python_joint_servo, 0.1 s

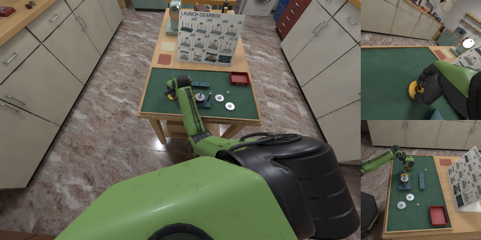R joints 21 -5 92 -76 -8, 592 -109 31, 0 0 -100, 99 14 0, 23, tips 15 28 124, 24 66 125, 6 65 125, -10 40 61. Torso joints 685. Base. Camera 110 -18 639, 43 -13 -89, -29 -96 0
arm.servo_j([0.365, -0.087, 1.607, -1.333, -0.140])
arm.gripper.move(0.023)
arm.move_thumb(0.015, 0.028, 0.124)
arm.move_index(0.024, 0.066, 0.125)
arm.move_middle(0.006, 0.065, 0.125)
arm.move_ring(-0.010, 0.040, 0.061)
torso.move(0.685)
base.move(0.000, 0.000, 0.000)

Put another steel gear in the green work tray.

arm.servo_j([0.371, -0.087, 1.622, -1.354, -0.140])
arm.gripper.move(0.024)
arm.move_thumb(0.015, 0.027, 0.124)
arm.move_index(0.024, 0.066, 0.126)
arm.move_ring(-0.010, 0.040, 0.065)
